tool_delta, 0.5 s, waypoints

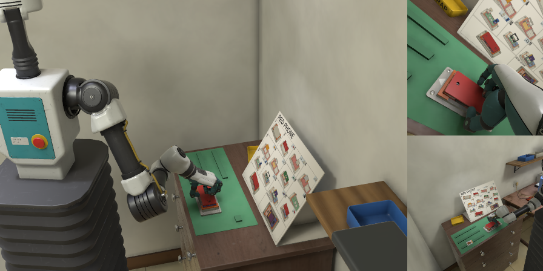R -54 1170 1545, 1 100 0, 97 -1 22, 31, tips 16 16 107, 16 80 110, 7 44 71, -10 41 63, -21 39 57. Base. Camera 1196, -3 51 86, 100 5 0

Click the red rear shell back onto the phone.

R468480489500500502490t500509499i501490496m499500502r500499501l500500501 B500500500
